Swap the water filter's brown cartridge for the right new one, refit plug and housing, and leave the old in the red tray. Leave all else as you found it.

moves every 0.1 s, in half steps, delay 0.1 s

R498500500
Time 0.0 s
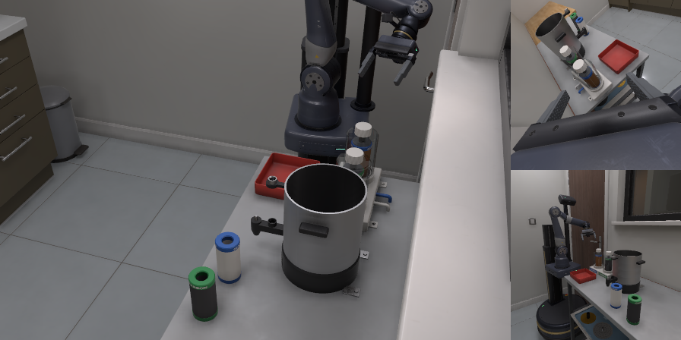C536 R582674597446558439432512572110e542611667

R498496500
R498482500e500484500
R498466500e500466500
R500454500e500456500
R500446500e498458500
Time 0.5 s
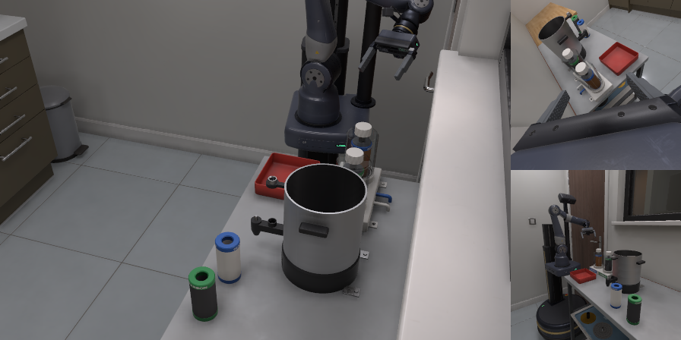C536 R582669597446558439432512572110e542607667

R498452500e498460500
R498460500e500460500
R498460498e500460500
R498460498e500460500
R498460500e500458500
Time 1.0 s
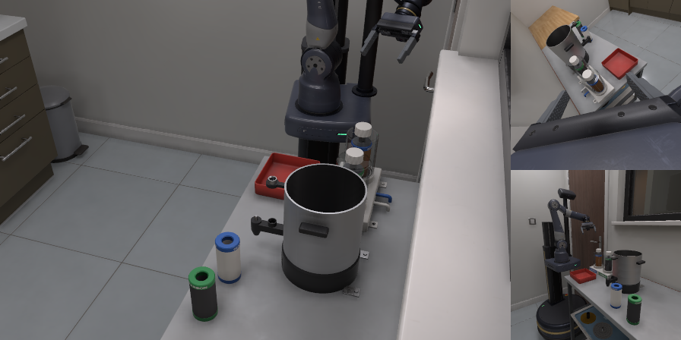C536 R582656597446558439432512572110e542596667

R498462500e500458500
R498470500e504458499
R498484500e504470497
hold
hold
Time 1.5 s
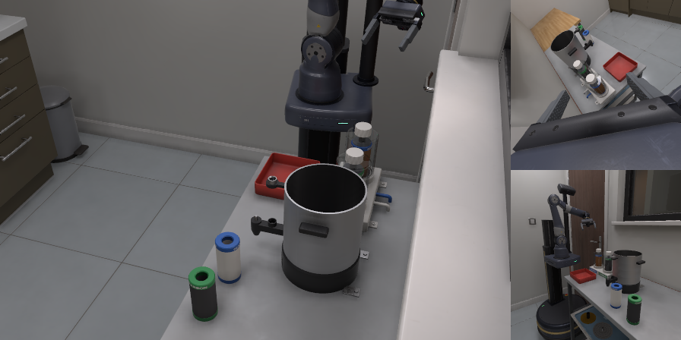C536 R582649597446558439432512572110e542586667

hold
hold
hold
B500496501
B499487504
B497475508
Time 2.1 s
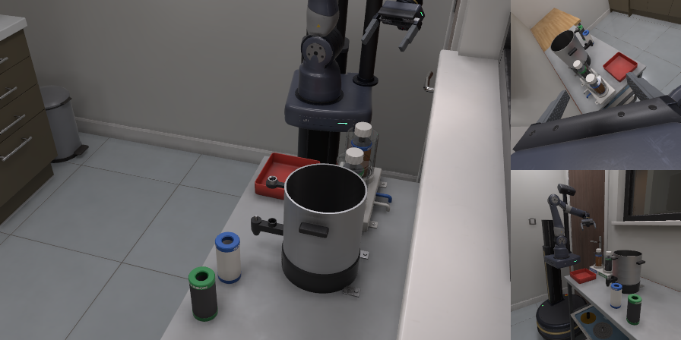C536 R582649597446558439431512572110e542586667

B496464511
B495454514
B495447517
B495441519
B494436520
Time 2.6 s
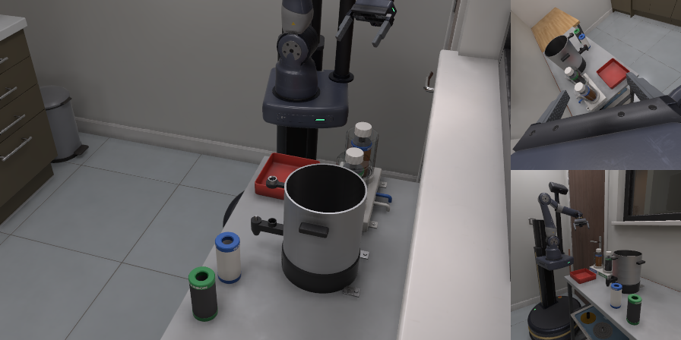C536 R563649605449558436428512568110e522586672

B494434520
B494435520
B495438520
B495442519
B495449516
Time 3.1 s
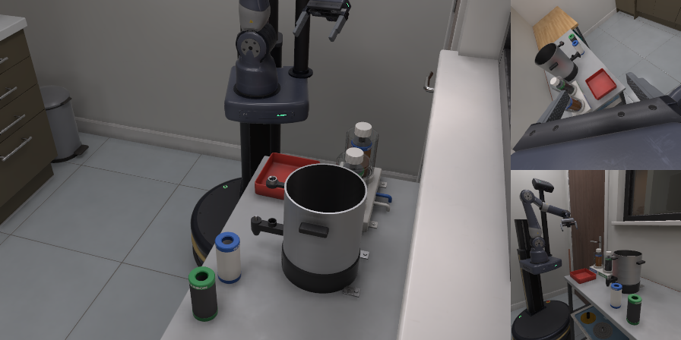C536 R534649614454558432423512563110e489586677

B495458513
B497468510
B498478507
B499490504
B502494506
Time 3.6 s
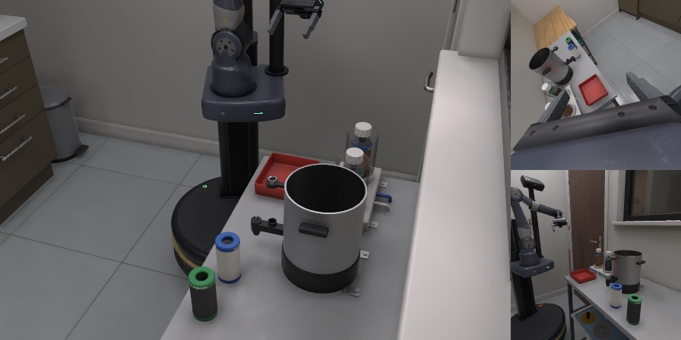C536 R518649618457558431420512559110e468586680

B506490515
B512479528
B518470540
B523462551
B527456561
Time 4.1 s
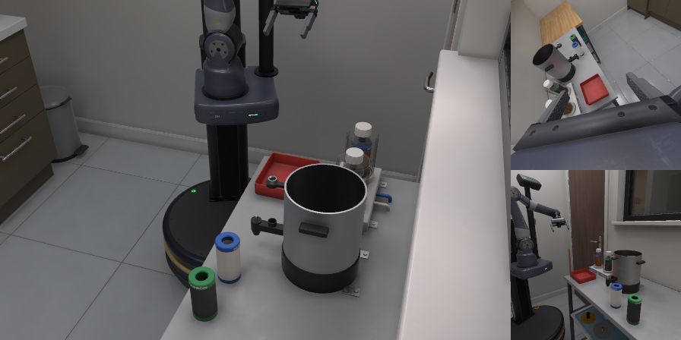C536 R516649616464558427415512551110e461586674

B530451569
B533448573
B534446575
B535446576
B534447575
